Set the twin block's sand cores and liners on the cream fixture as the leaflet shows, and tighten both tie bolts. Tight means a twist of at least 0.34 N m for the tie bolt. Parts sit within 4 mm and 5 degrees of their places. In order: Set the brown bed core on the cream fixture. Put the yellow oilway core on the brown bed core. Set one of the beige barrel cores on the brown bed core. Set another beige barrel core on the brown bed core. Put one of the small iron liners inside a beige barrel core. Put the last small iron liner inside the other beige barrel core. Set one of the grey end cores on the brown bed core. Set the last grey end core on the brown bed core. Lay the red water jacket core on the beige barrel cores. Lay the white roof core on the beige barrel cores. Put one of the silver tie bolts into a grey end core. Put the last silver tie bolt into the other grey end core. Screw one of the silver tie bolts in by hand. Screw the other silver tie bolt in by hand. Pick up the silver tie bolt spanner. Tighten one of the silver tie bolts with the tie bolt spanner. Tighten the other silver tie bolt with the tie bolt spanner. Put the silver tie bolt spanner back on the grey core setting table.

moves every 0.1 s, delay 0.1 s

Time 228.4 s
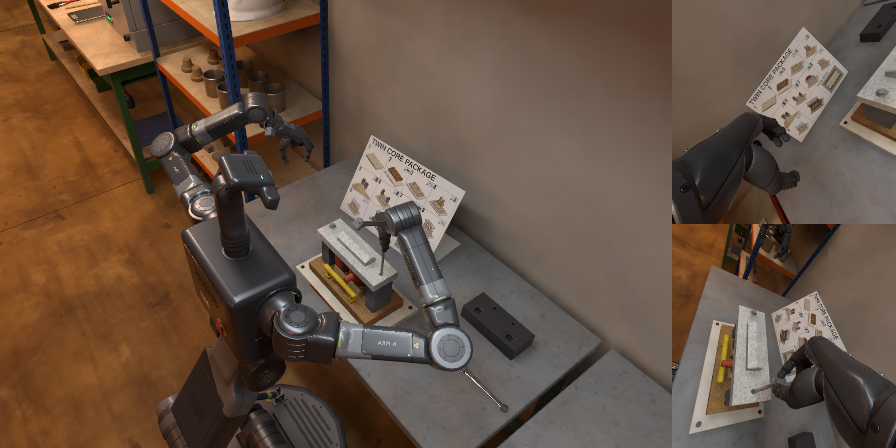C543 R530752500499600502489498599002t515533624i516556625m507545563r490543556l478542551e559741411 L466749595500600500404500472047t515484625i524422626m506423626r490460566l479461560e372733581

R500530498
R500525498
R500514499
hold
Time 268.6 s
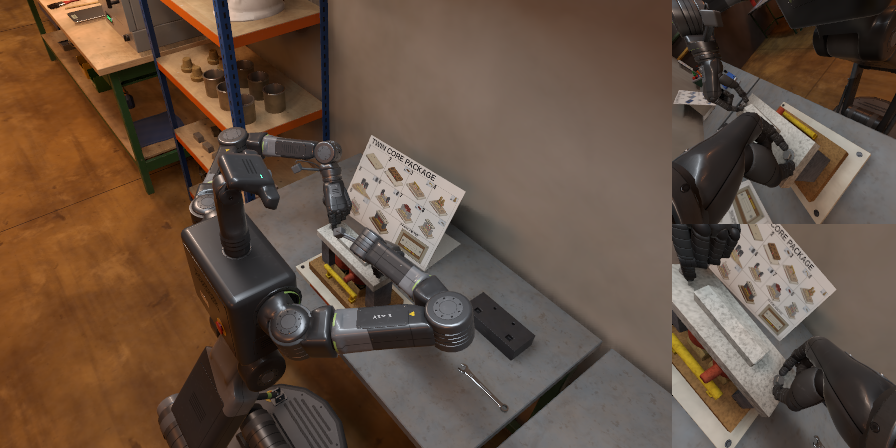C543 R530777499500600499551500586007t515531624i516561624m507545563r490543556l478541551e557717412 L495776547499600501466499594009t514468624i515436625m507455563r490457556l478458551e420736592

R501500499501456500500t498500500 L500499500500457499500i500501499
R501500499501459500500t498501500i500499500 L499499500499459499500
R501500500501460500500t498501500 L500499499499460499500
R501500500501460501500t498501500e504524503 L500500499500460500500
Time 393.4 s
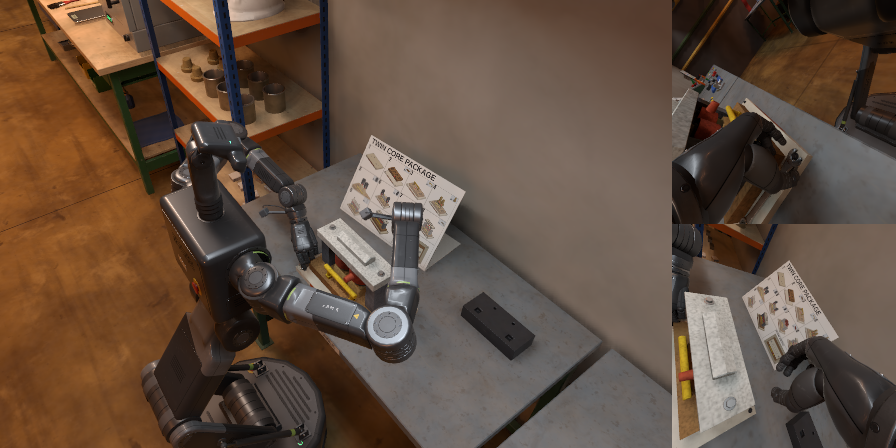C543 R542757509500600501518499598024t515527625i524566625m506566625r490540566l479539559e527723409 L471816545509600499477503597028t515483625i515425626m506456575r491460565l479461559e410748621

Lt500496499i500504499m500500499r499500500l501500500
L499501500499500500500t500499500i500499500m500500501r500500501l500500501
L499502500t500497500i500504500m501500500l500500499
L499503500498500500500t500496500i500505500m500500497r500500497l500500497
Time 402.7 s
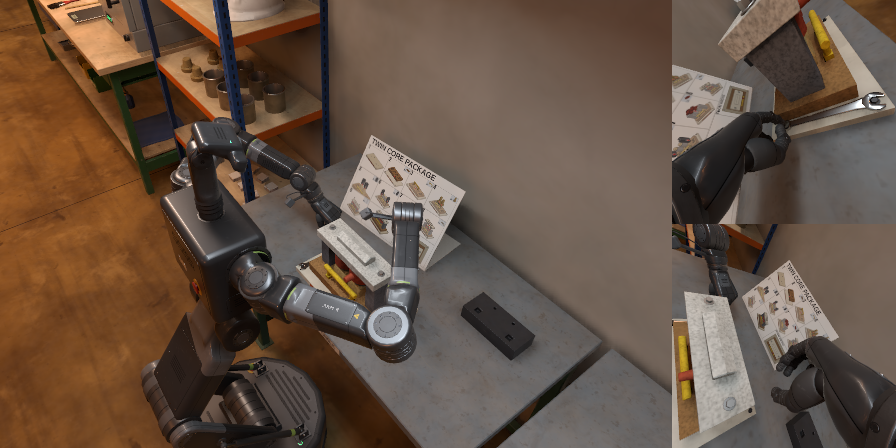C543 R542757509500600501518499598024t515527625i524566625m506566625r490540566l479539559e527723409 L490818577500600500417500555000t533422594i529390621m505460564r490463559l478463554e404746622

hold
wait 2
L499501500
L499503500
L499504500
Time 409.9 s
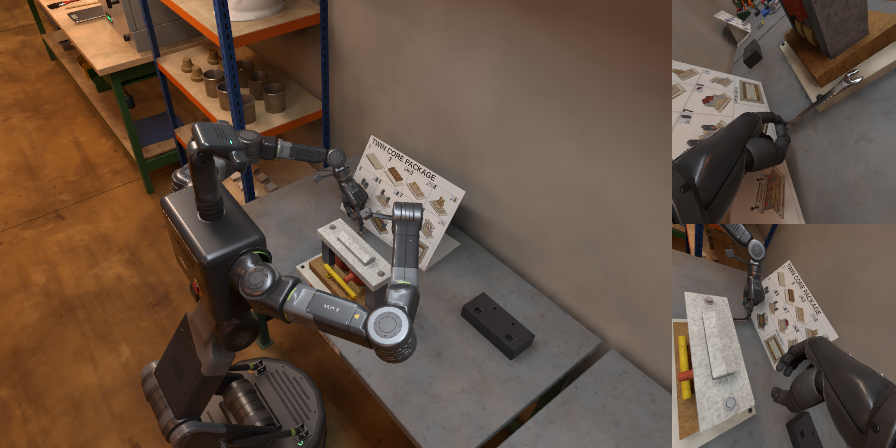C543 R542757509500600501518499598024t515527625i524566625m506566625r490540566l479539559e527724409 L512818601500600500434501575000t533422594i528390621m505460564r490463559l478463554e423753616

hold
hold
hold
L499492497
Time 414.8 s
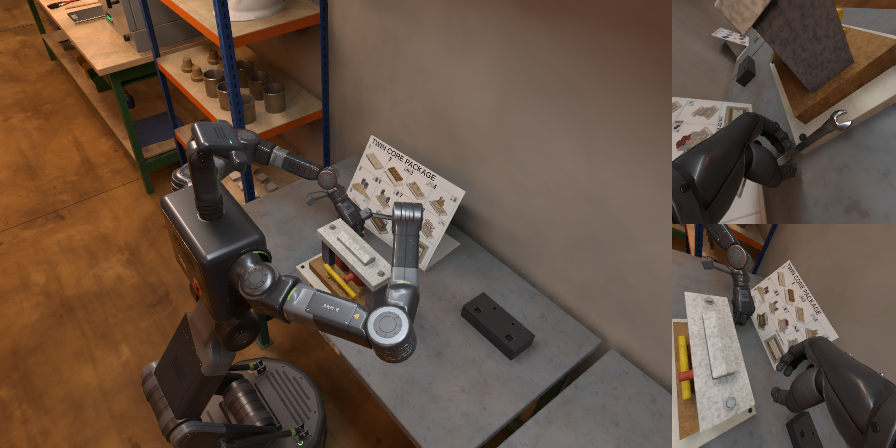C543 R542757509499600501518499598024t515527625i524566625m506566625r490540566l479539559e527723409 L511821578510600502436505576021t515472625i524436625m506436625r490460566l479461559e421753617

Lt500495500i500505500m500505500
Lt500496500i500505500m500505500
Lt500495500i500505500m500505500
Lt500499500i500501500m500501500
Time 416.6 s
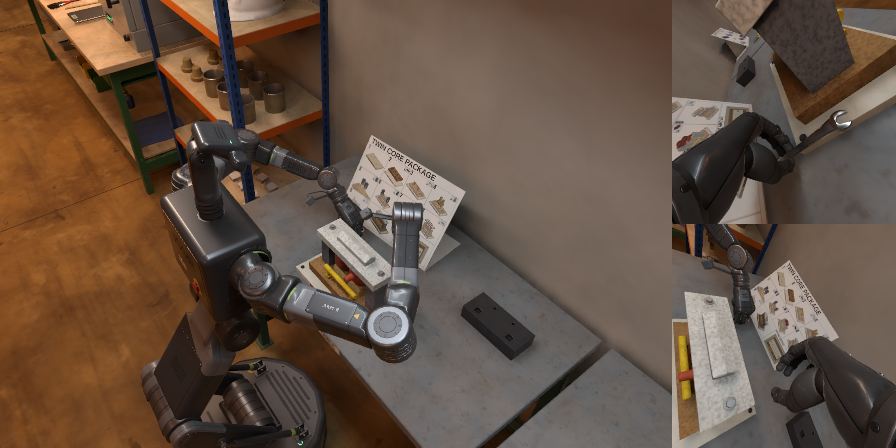C543 R542757509499600501518499598024t515527625i524566625m506566625r490540566l479539559e527723409 L511820578510600502436505576008t515465624i523442625m506442625r490459558l479460552e421753617

L499490500
L498493500m499509496r499498499l500499499
hold
hold
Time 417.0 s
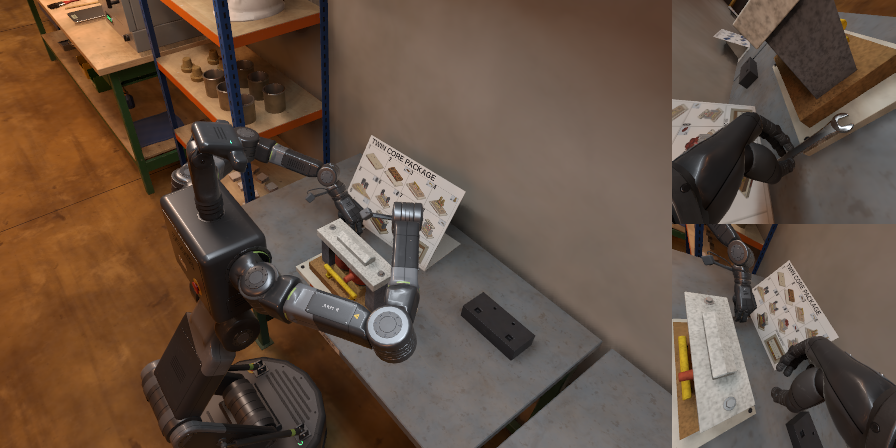C543 R542757509499600501518499598024t515527625i524566625m506566625r490540566l479539559e527723409 L511817578510599502436505576008t515465624i524442625m506443625r490458556l478459551e420751617

Lt502481493
hold
L498494501t502478492i498511496m500510495
L497484503
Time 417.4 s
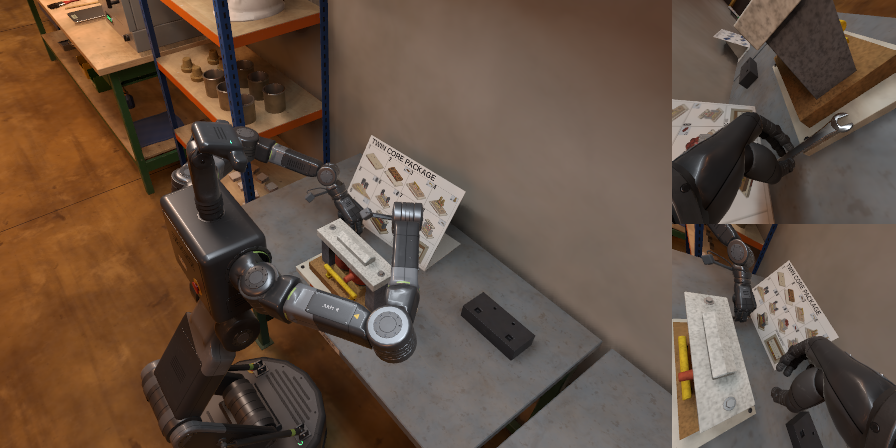C543 R542757509499600501518499598024t515527625i524566625m506566625r490540566l479539559e527723409 L511817578510599502436505576008t515465624i524442625m506443625r490457556l478458551e420751617

L496475504500499500500t502478491m499511495
L495470503499498500500
L494464503499496501500t503478491e493480505
L494456502499493501500e490474506
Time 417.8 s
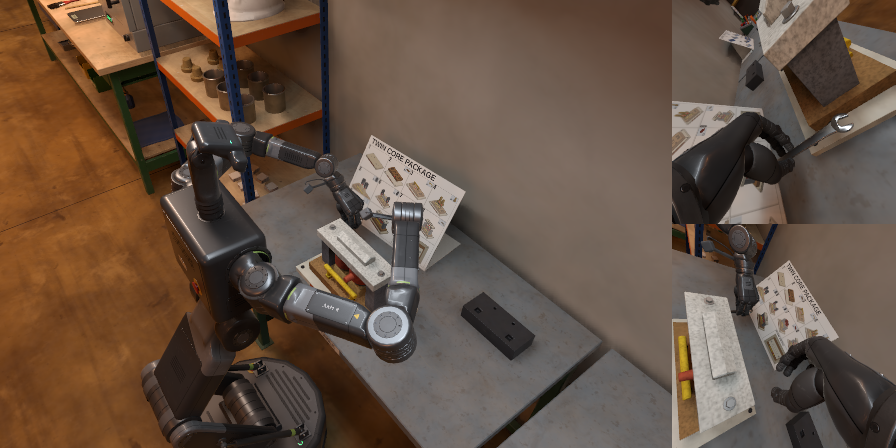C543 R542757509499600501518499598024t515527625i524566625m506566625r490540566l479539559e527723409 L509807580510600501434506575008t515465624i524442626m506443625r490457556l478458551e418748619

L495450501499492501500e491472505
L494448501499491501500e490473504
L495448501499490501500e490475503
L495451501499490501500e493475501
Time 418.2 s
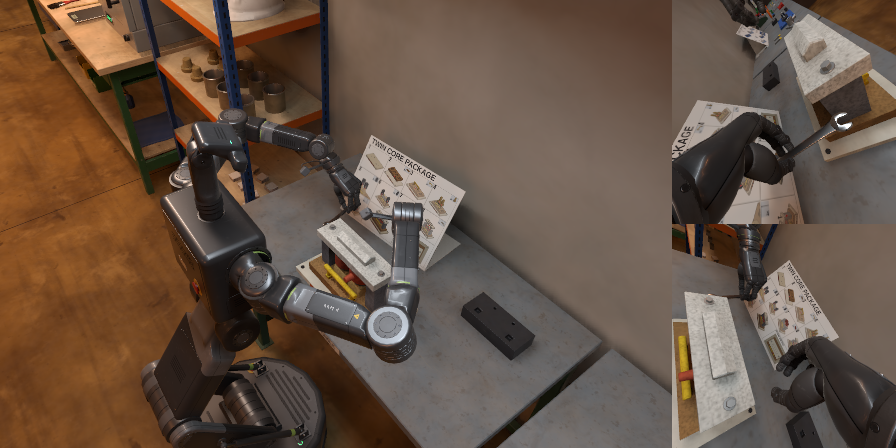C543 R542757509499600501518499598024t515527625i524566625m506566625r490540566l479539559e527723409 L507786581508600501425505566008t516465624i524442626m506443625r490457556l478458551e414736621

L495460500499490501500
L496474498499489500500
L497489496498488501500
L498495495498489501500
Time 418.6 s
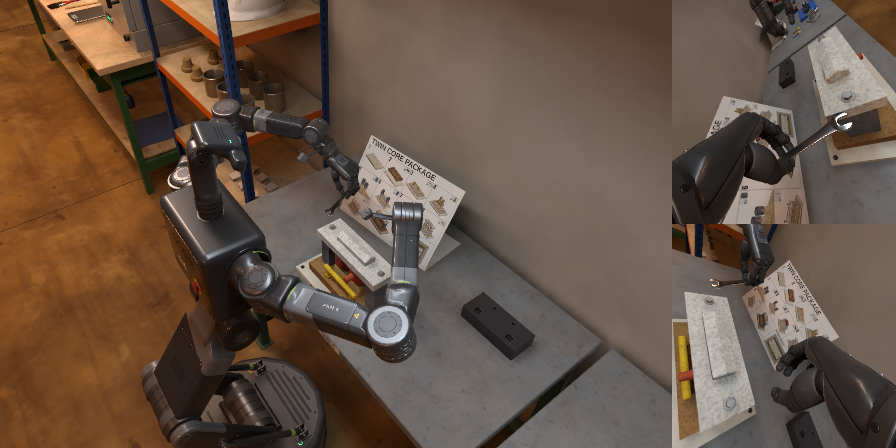C543 R542757509499600501518499598024t515527625i524566625m506566625r490540566l479539559e527723409 L506773580508600501416506554008t516465624i524442626m506443625r490457556l478458551e411728621

L498499496499489500500
L498501496499489500500
L498501495498489500500
L498501495498489500500
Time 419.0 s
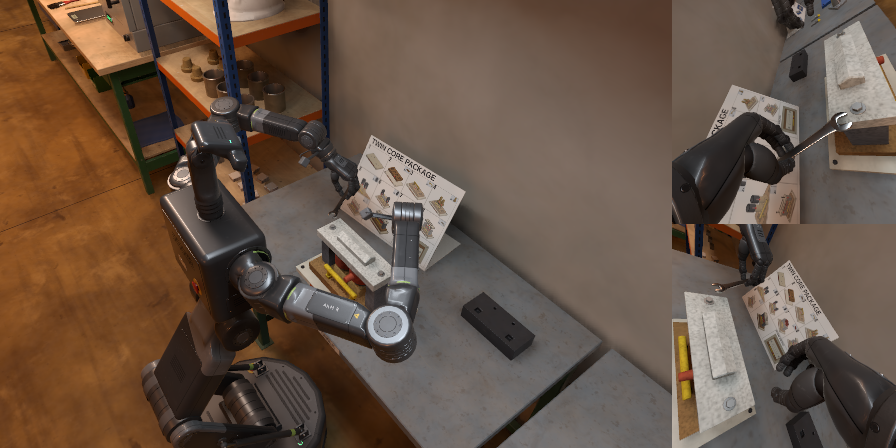C543 R542757509499600501518499598024t515527625i524566625m506566625r490540566l479539559e527723409 L506773578507600500408506539008t516465624i524442626m506443625r490457556l478458551e410726621

L498501495499489500500t502478492i497512495
L498501496499490500500
L498500497499493500500
hold
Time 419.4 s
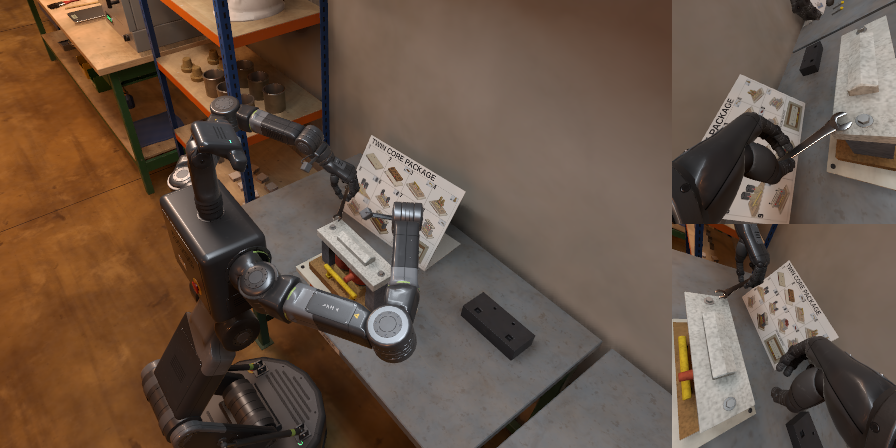C543 R542757509500600501518499598024t515527625i524566625m506566625r490540566l479539559e527723409 L505774577507600499403507525008t515465624i523442625m506443625r490457556l478458551e410725621

hold
hold
L499502500500502501500e502497499
L499506500499503503500
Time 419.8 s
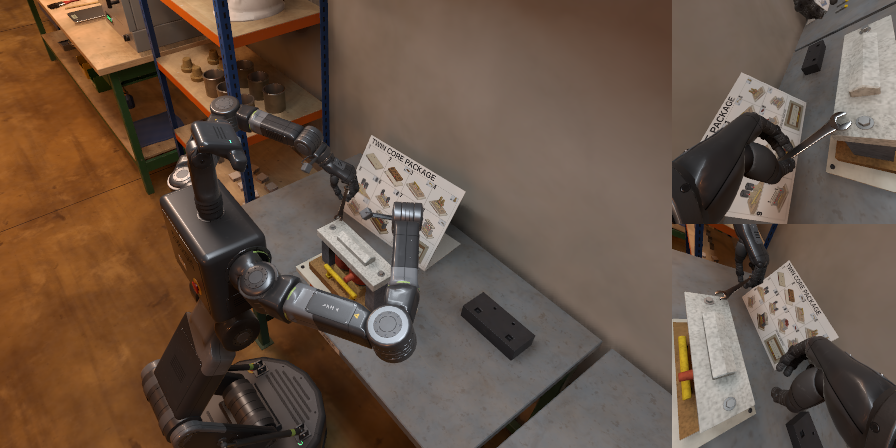C543 R542757509500600501518499598024t515527625i524566625m506566625r490540566l479539559e527723409 L505774576506600499403507524008t515465624i523442625m506443625r490457556l478458551e410725621

L499508499499503503500
L498507499499503503500
L498504500t501477491m500509496
hold
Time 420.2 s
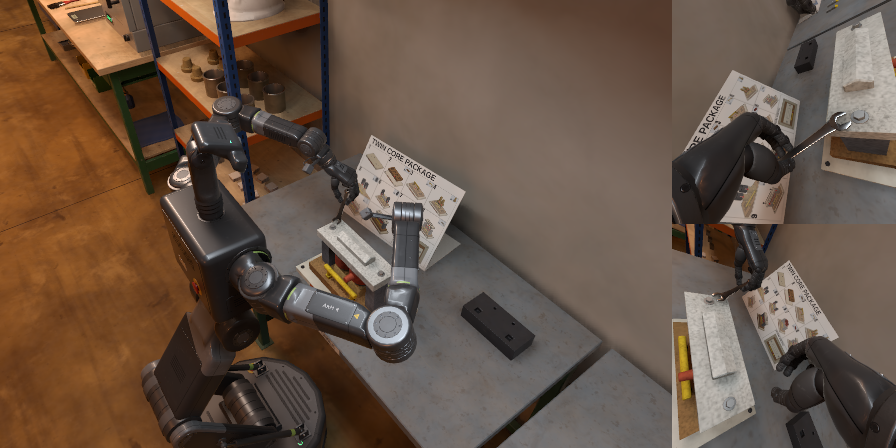C543 R542757509499600501518499598024t515527625i524566625m506566625r490540566l479539559e527723409 L505777576502600497404503528008t515465624i523442625m506443625r490457556l478458551e411725621

hold
hold
hold
L498499499500499500500
L498499498501498499500
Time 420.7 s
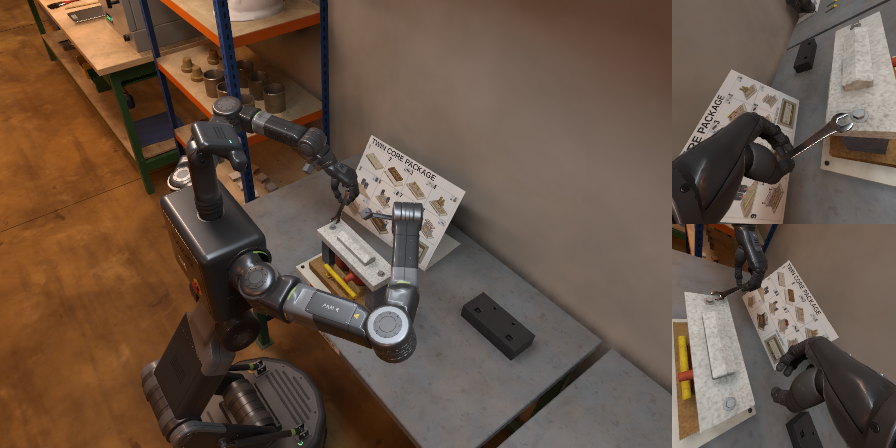C543 R542757509500600501518499598024t515527625i524566625m506566625r490540566l479539559e527723409 L505777576502600497404502528008t515465624i523443625m506443625r490457556l478458551e411726621

L498499498501498499500
L498498499501498499500
hold
hold
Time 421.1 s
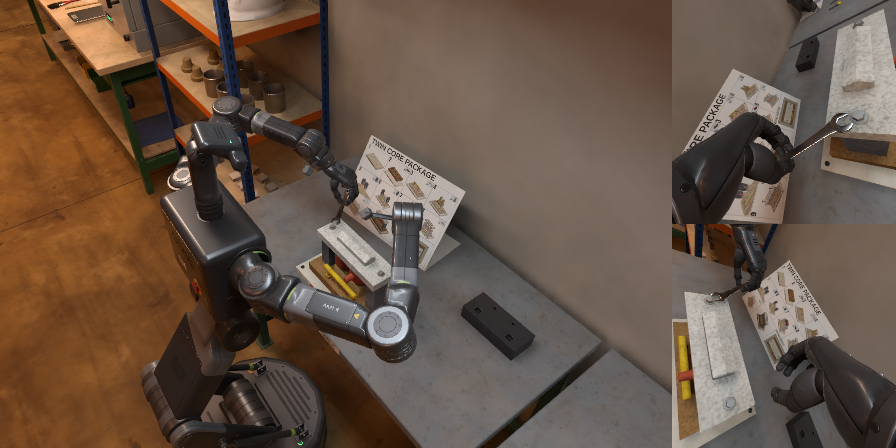C543 R542757509499600501518499598024t515527625i524566625m506566625r490540566l479539559e527723409 L505777576503600498403503525008t515465624i523443625m506443625r490457556l478458551e411725621

L499499499
hold
hold
L498499499
L497499497
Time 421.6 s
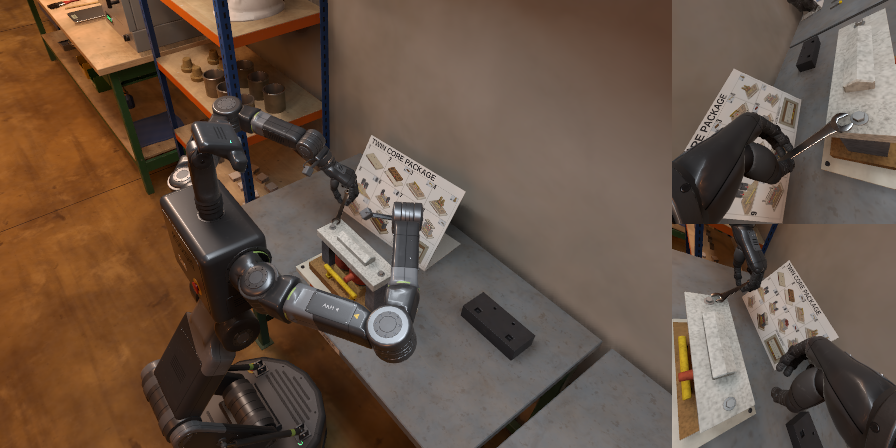C543 R542757509499600501518499598024t515527625i524566625m506566625r490540566l479539559e527723409 L505777576503600499403503525008t515465624i523443625m506443625r490457556l478458551e411725621

L496500496499499501500
L496499495
L497499495500500500500
L497498495
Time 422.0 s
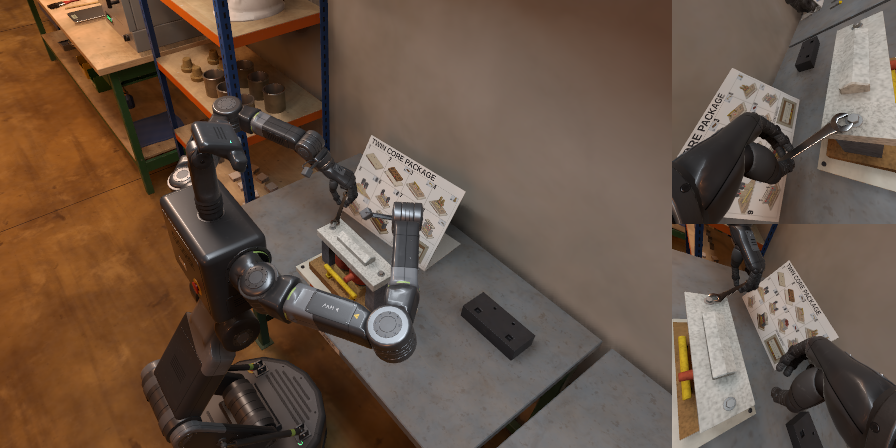C543 R542757509499600501518499598024t515527625i524566625m506566625r490540566l479539559e527723409 L504778574502600498403502524008t515465624i523443625m506443625r490457556l478458551e411725621

L496499495
L496499495
L496499496
L496498495
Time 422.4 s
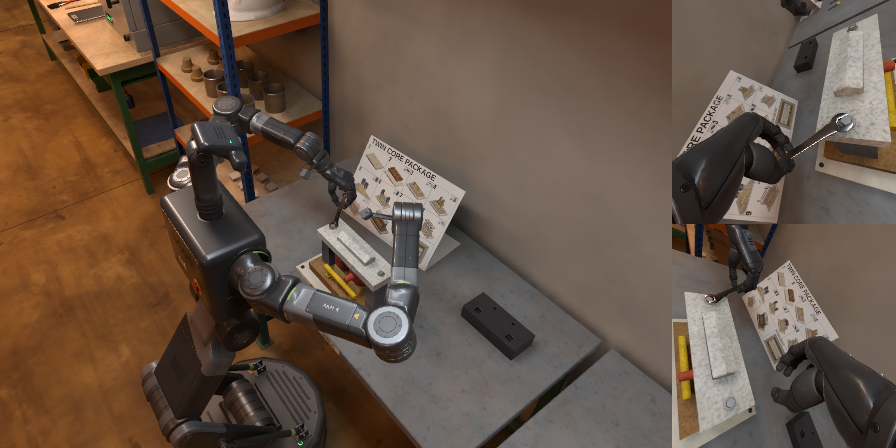C543 R542757509499600501518499598024t515527625i524566625m506566625r490540566l479539559e527723409 L503778572502600498403503525008t515465624i523443625m506443625r490457556l478458551e411725621

L497498496
hold
hold
L502499497500505500500
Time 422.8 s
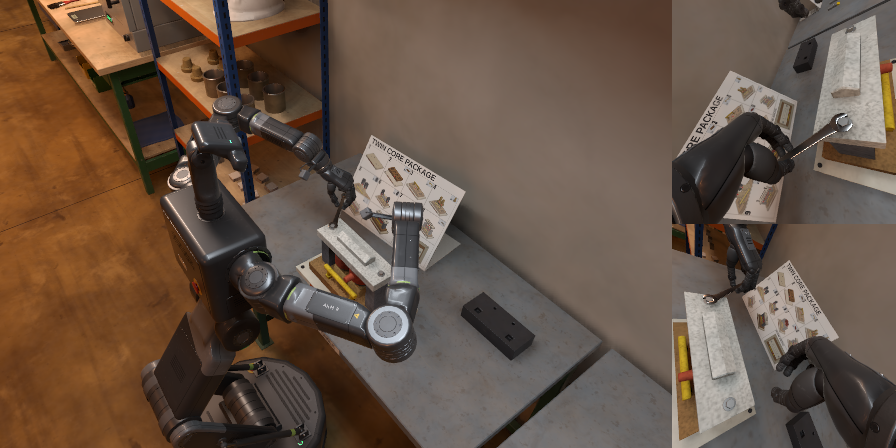C543 R542757509499600501518499598024t515527625i524566625m506566625r490540566l479539559e527723409 L502777571502600498403503524008t514465624i523443625m506443625r490457556l478458551e412725621

L507499495500511500500
L510499494499513500500
L510499494499514500500
L509499493500514500500
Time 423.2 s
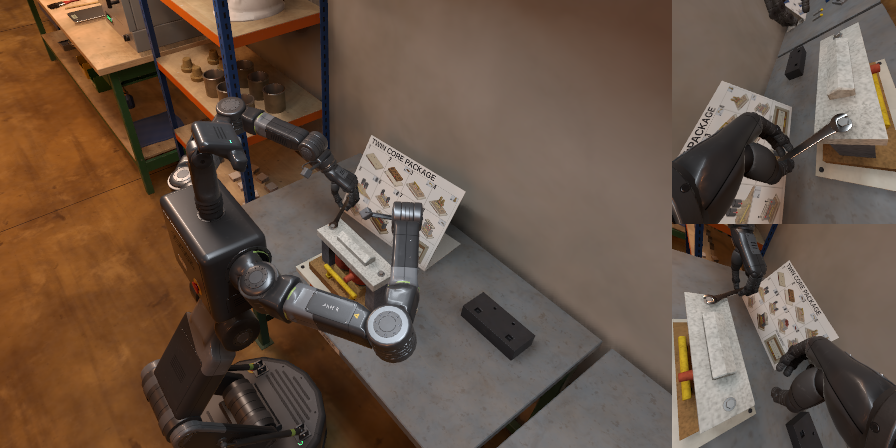C543 R542757509500600501518499598024t515527625i524566625m506566625r490540566l479539559e527723409 L506778570502600498407503538008t514465624i523443625m506443625r490457556l478458551e414726620

L508499493500514500500
L508499492500513500500
L507499492500513500500e513502496
hold
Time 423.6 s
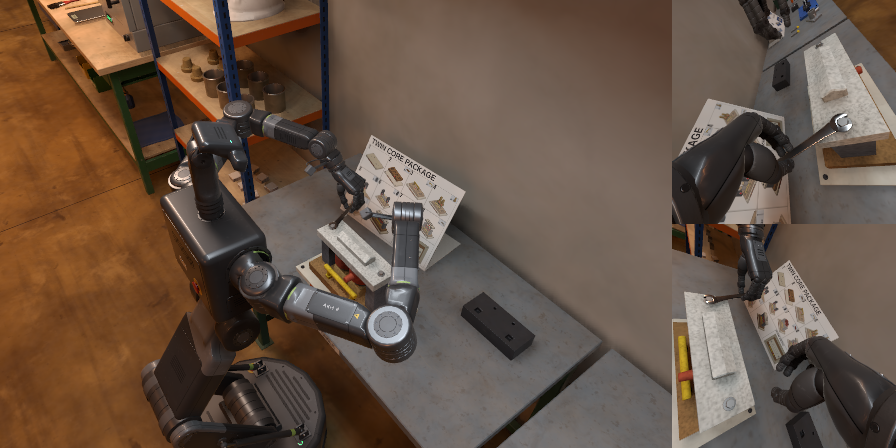C543 R542757509500600501518499598024t515527625i524566625m506566625r490540566l479539559e527723409 L510778567501600498416502555008t514465624i523443625m506443625r490457556l478458551e420728619

L500499497t504478491i499511496
L498499498500501500500
hold
hold
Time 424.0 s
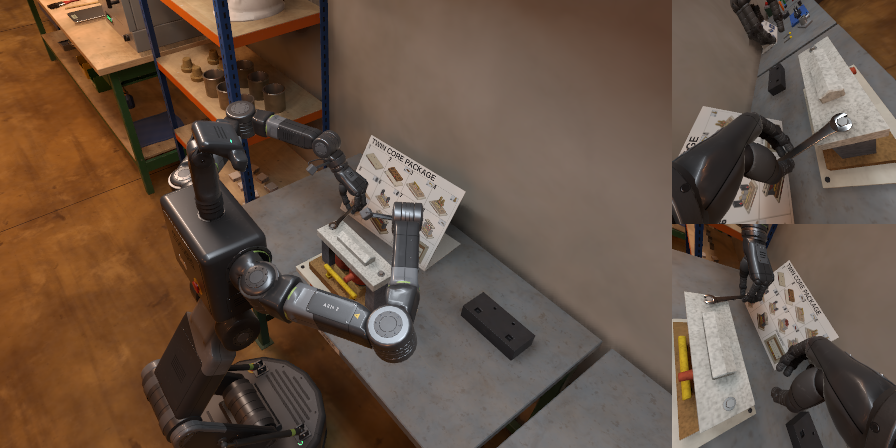C543 R542757509499600501518499598024t515527625i524566625m506566625r490540566l479539559e527723409 L511778567501600498419502559008t514465624i524443625m506443625r490457556l478458551e422728618

L502499496499505500500
L505499493499511500500
L507499490500514500500
L507499489500514500500
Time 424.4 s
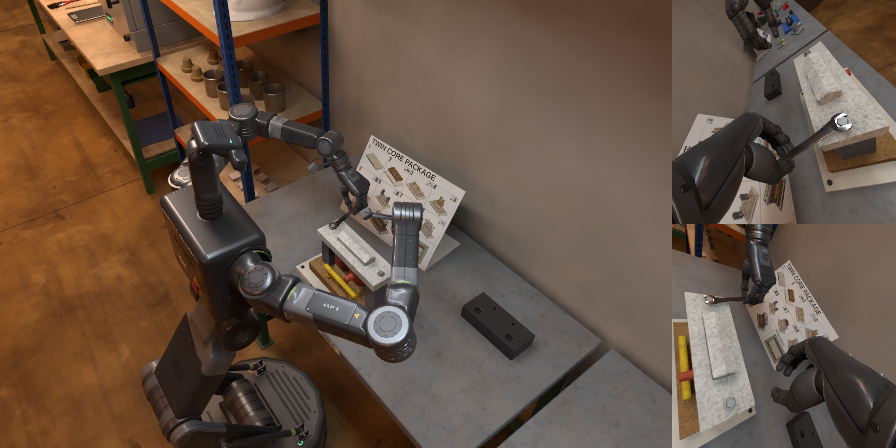C543 R542757509500600501518499598024t515527625i524566625m506566625r490540566l479539559e527723409 L512778565501600497425503566008t515465624i524443625m506443625r490457556l478458551e424729617

L506499489500514500500
L505499490500513500500
L502499493500509500500
hold
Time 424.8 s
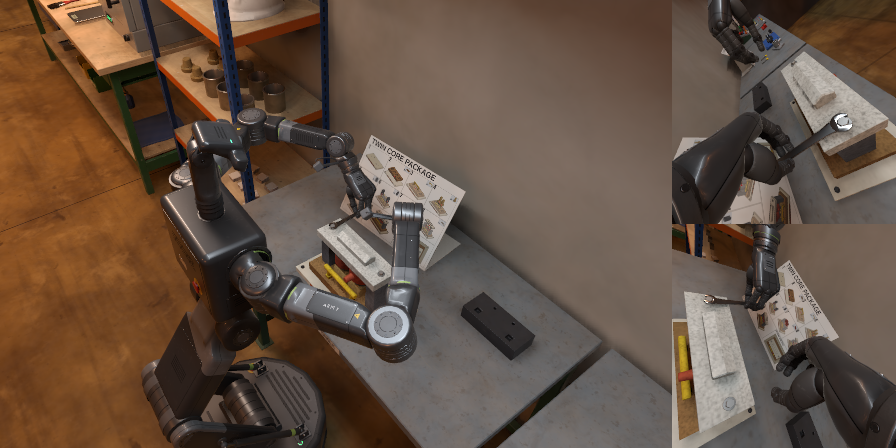C543 R542757509499600501518499598024t515527625i524566625m506566625r490540566l479539559e527723409 L516778562501600497439503579008t515465624i524443625m506443625r490457556l478458551e431732614

hold
hold
L500499496500505501500
L502499492500510501500
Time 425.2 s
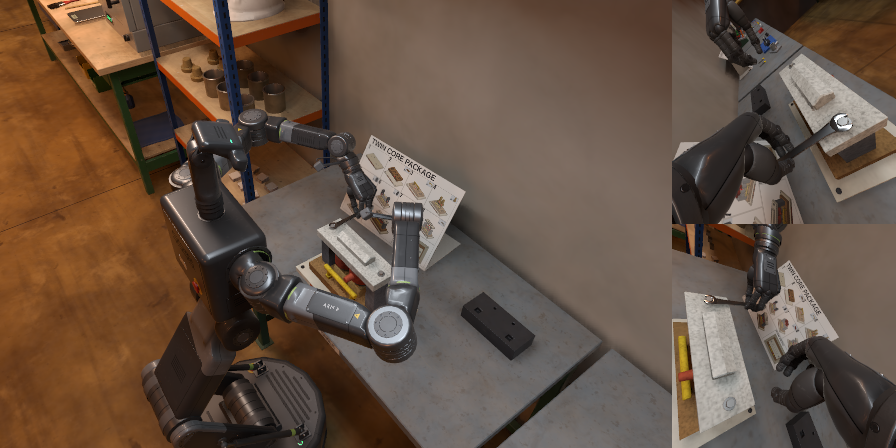C543 R542757509500600501518499598024t515527625i524566625m506566625r490540566l479539559e527723409 L516777561501600497441503580008t515465624i524443625m506443625r490457556l478458551e432733614

L503499489500512500500
L503499489500512500500
L502499489500512500500
L502499490500512500500e516500490
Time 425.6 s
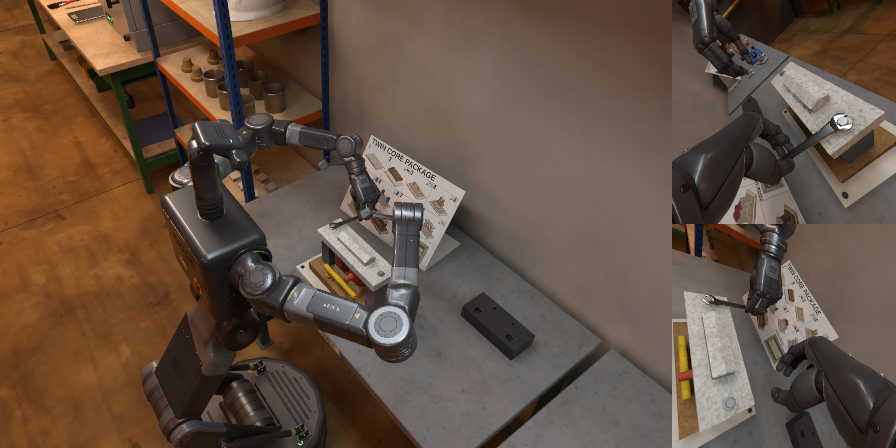C543 R542757509499600501518499598024t515527625i524566625m506566625r490540566l479539559e527723409 L518778558500600497455503589008t515466624i524443625m506443625r490457556l478458551e437734611

L500499493500508500500
hold
L498498498
Lt504477492
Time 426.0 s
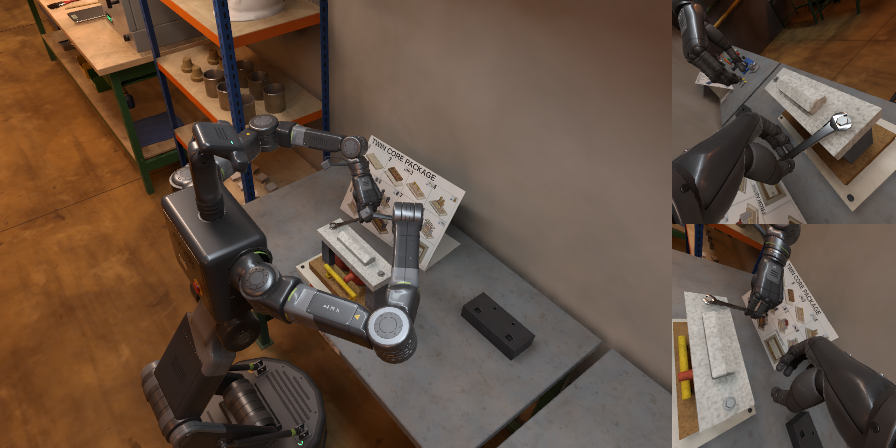C543 R542757509499600501518499598024t515527625i524566625m506566625r490540566l479539559e527724409 L519778556500600497463503593008t515466624i524443625m506444625r490457556l478458551e441734609

hold
L498499497500502500500
L499499493500506501500
L500499490500510501500
L501499489499511500500t504476491
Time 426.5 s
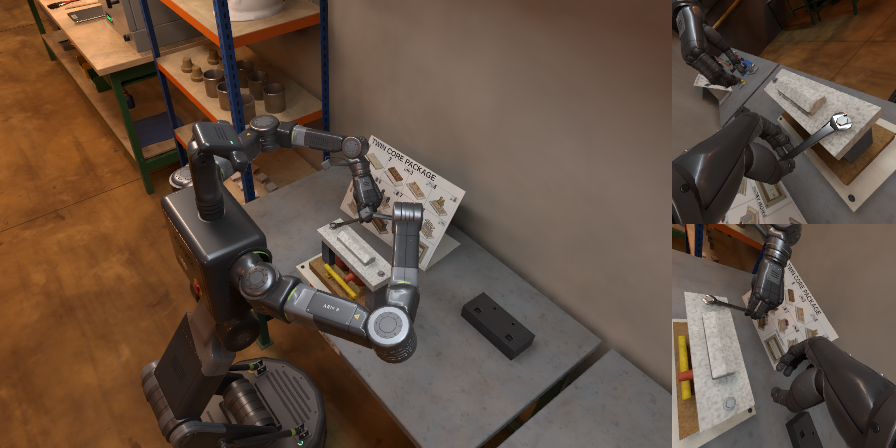C543 R542757509500600501518499598024t515527625i524566625m506566625r490540566l479539559e527724409 L519778555500600497466502594008t515466625i524443625m506444625r490457556l478458551e442734608

L500499489499511500500
L499498489500511500500
L499498491500509500500
L498499494
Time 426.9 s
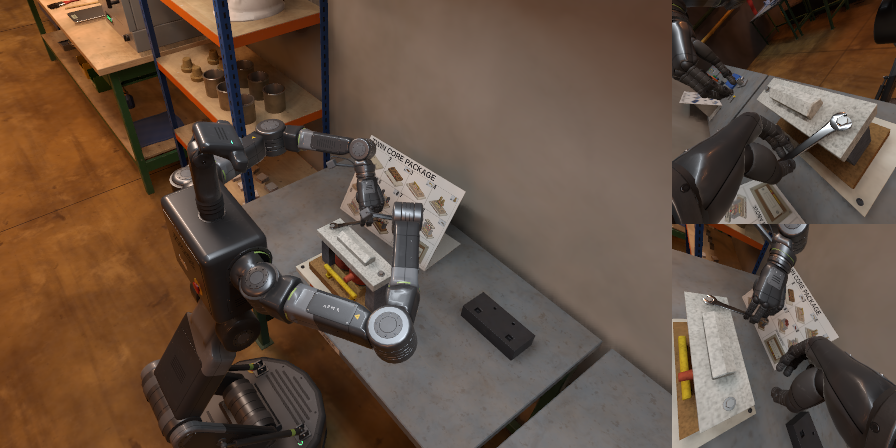C543 R542757509499600501518499598024t515527625i524566625m506566625r490540566l479539559e527724409 L520777552500600497481503598008t515467625i524444625m506444625r490457556l478458551e447736604

hold
hold
hold
L498499495500503500500
L498499493500506500500
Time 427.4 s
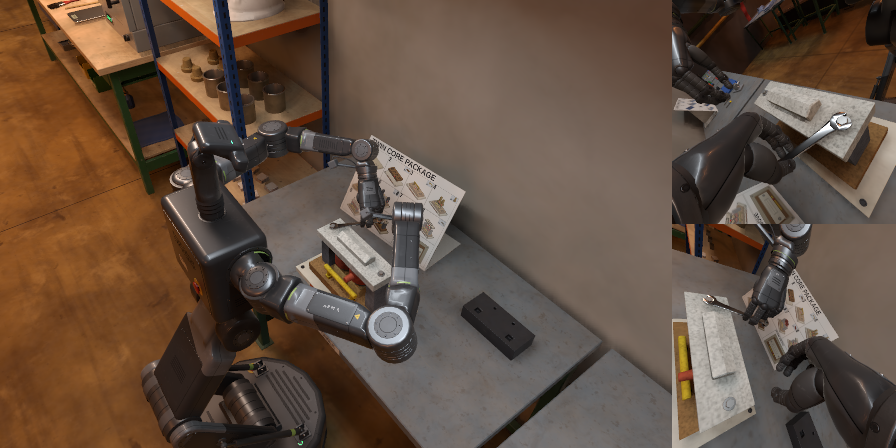C543 R542757509499600501518499598024t515527625i524566625m506566625r490540566l479539559e527724409 L520778551500600497484503599008t515467625i524444625m506444625r490457556l478458551e448736603

hold
hold
L497498497
hold
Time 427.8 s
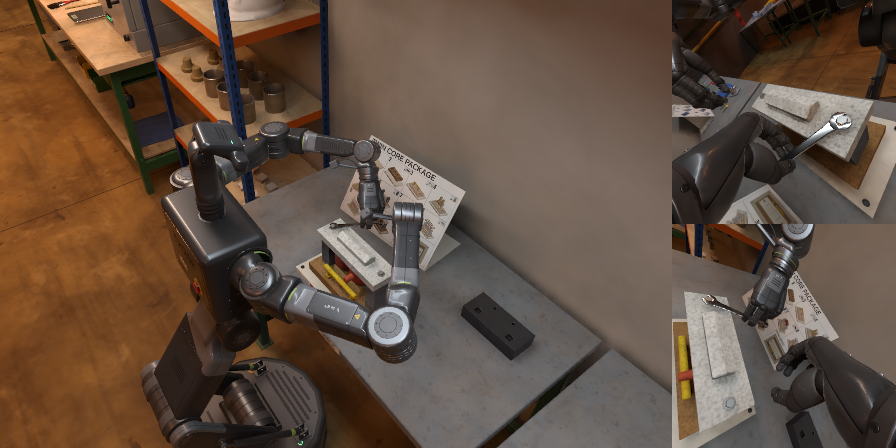C543 R542757509499600501518499598024t515527625i524566625m506566625r490540566l479539559e527724409 L520778550500600497489503599008t515467625i524444625m506445625r490457556l478458551e450736601

hold
L497499499500498501500
L497499502500495501500
L496499504500494500500
L496499505500494500500
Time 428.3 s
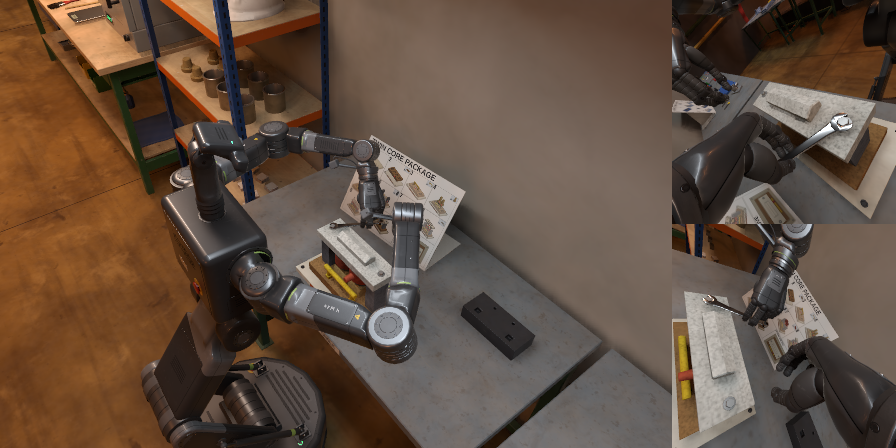C543 R542757509499600501518499598024t515527625i524566625m506566625r490540566l479539559e527724409 L520778550499600497485502599008t515466625i524444625m506444625r490457556l478458551e449736602

L497499504499496500500
L497499502
hold
hold
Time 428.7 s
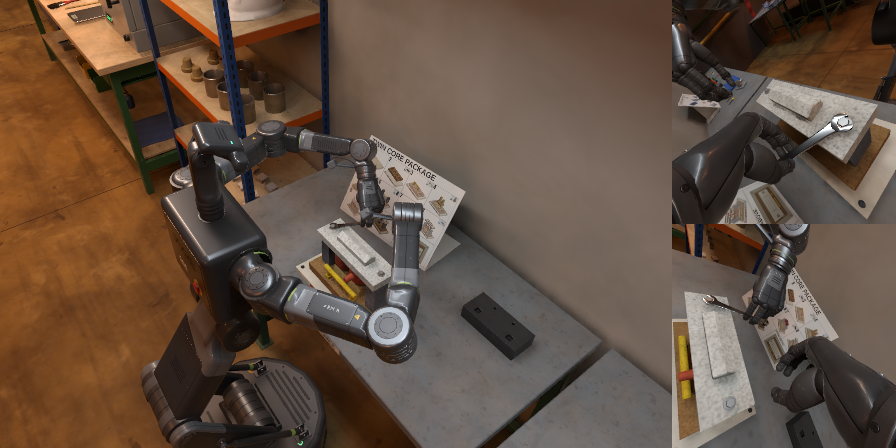C543 R542757509499600501518499598024t515527625i524566625m506566625r490540566l479539559e527724409 L520777551500600497481503598008t515466625i524443625m506444625r490457556l478458551e447736604

hold
L501499500e503496497
L505499500
L509498500
L510498500
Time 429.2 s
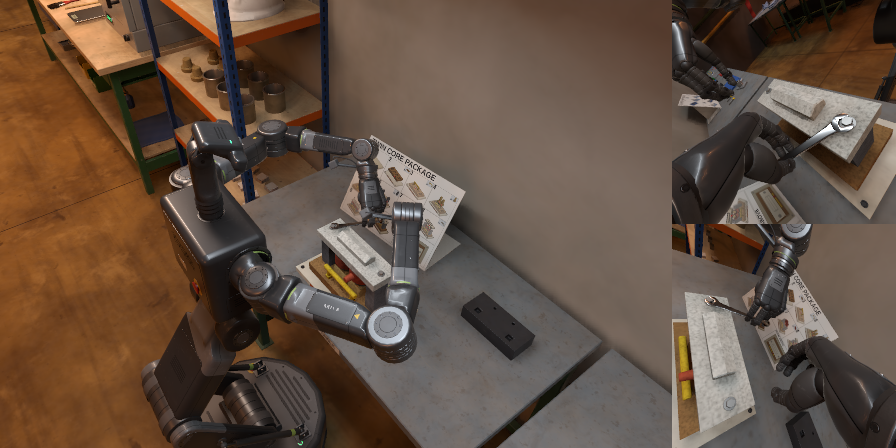C543 R542757509500600501518499598024t515527625i524566625m506566625r490540566l479539559e527723409 L522777551499600496481503598008t515466625i524443625m506444625r490457556l478458551e448735603

L510494500
L509491500
L508488500
L507487500
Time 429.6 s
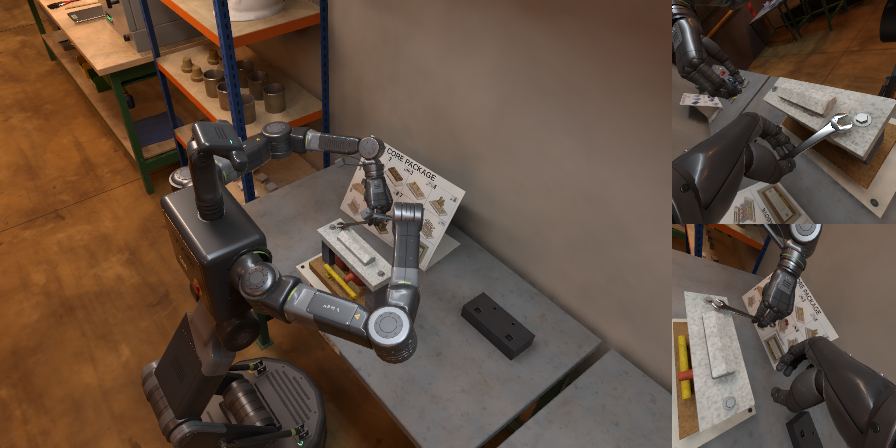C543 R542757509499600501518499598024t515527625i524566625m506566625r490540566l479539559e527723409 L527775551499600496481503598008t516466625i524443625m506444625r490457556l478458551e452735599

L504490500
hold
L498498501501500500500
hold
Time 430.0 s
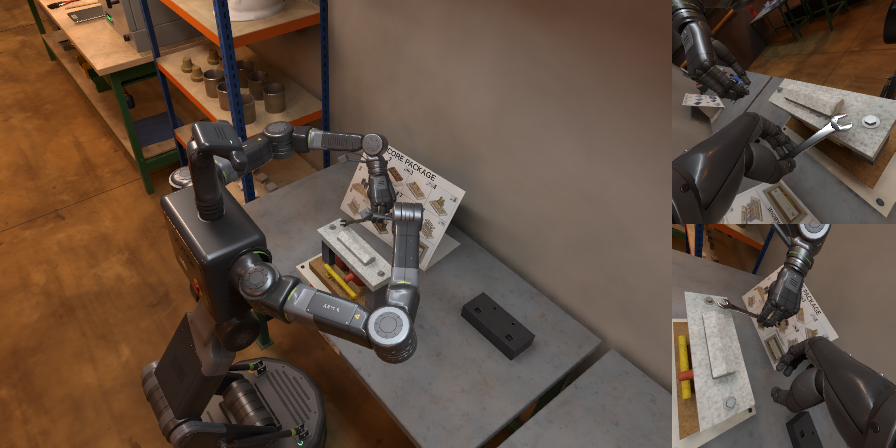C543 R542757509499600501518499598024t515527625i524566625m506566625r490540566l479539559e527723409 L529773551499600497481503598008t516466625i524443625m506444625r490457556l478458551e454733597

hold
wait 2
Lt502476490m500508496
hold
hold
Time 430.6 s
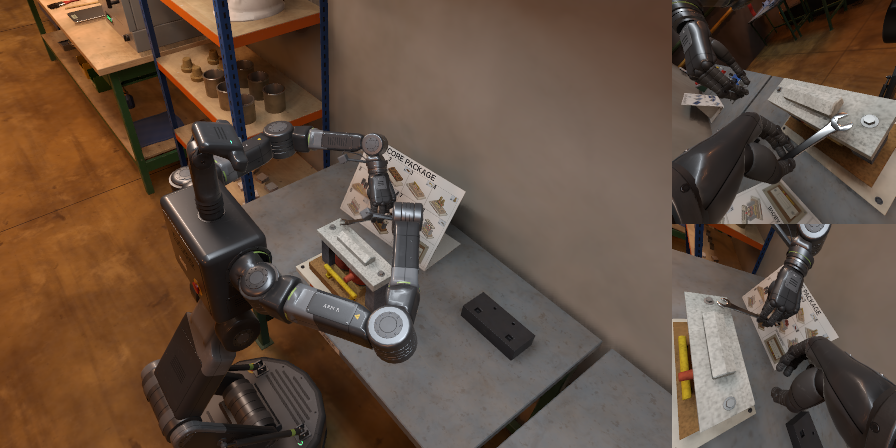C543 R542757509499600501518499598024t515527625i524566625m506566625r490540566l479539559e527723409 L528772551499600497481502598008t516465624i524443625m507443625r490457556l478458551e454733597

L494497509500503500500
L490496518500506500500
L486494528499510500500
L483493533499513500500t503478491m498511495e494497506
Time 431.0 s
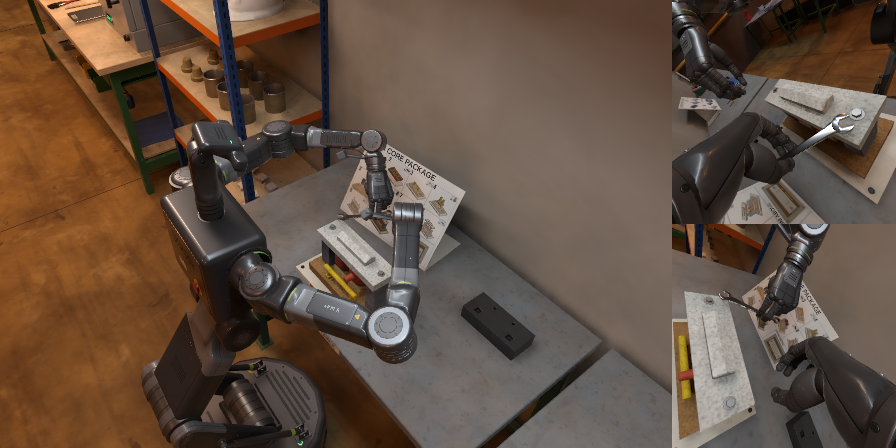C543 R542757509499600501518499598024t515527625i524566625m506566625r490540566l479539559e527723409 L526772556499600497486502599008t515465624i524442626m507442625r490457556l478458551e453733598

L482492537500514500500e496494505
L482492537500515501500e497496502
L482492536500515501500e497497501
L483492535500514501500e498495500
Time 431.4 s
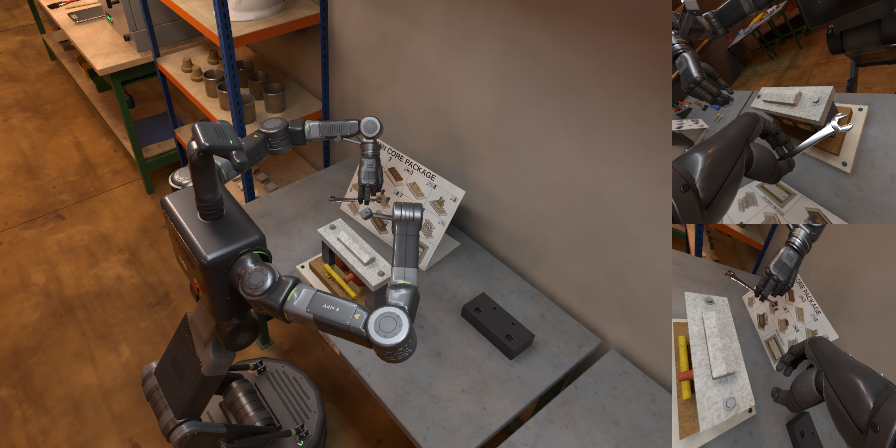C543 R542757509500600501518499598024t515527625i524566625m506566625r490540566l479539559e527723409 L519769571498600497507503600008t515465624i524442626m505443625r490457556l478458551e450732601

L485493529501511500500
L489495520501508501500
L493497511500505501500
hold
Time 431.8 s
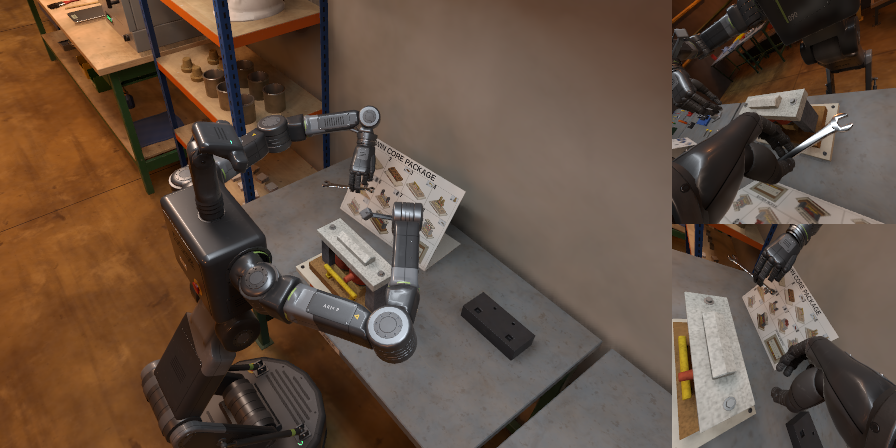C543 R542757509500600501518499598024t515527625i524566625m506566625r490540566l479539559e527723409 L514767582497600497521503598008t515465624i524442626m505443625r490457556l478458551e449730601

hold
L499499500
hold
hold
